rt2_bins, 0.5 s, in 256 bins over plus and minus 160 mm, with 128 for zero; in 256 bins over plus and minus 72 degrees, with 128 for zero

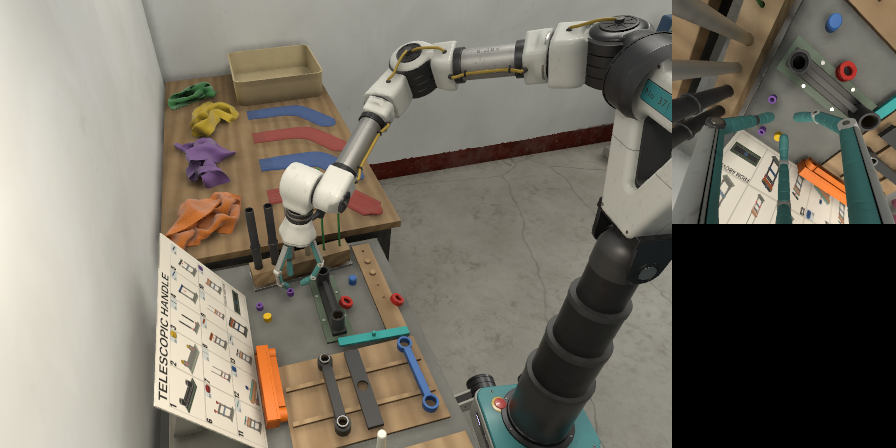R 652 -204 94, 13 -1 -99, -29 96 -5, 34, tips 0 -23 199, 20 12 200, -20 12 199. Base. Camera 610 594 951, -6 -76 -65, -100 10 -2

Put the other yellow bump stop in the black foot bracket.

0 154 144 119 132 130 94 205 128 128 128 128 128 128 128 128 128 128 128 128
